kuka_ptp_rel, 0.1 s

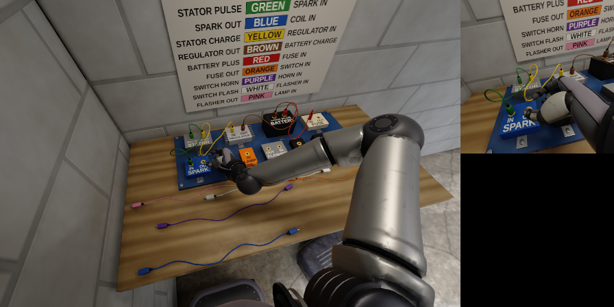R joints 108 45 40 124 -7 51 8, 517 -43 101, 43 73 -54, 86 -51 0, 14, tips 13 21 104, 13 58 106, 6 36 62, -8 34 55. Torso joints 801. Base. Head -14 52. Camera 124 -17 617, 60 -15 -78, -25 -97 0

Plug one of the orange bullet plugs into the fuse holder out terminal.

GRIP(13.7)
SET_base({forward 0.0, left -14.8, turn_left 0.00})
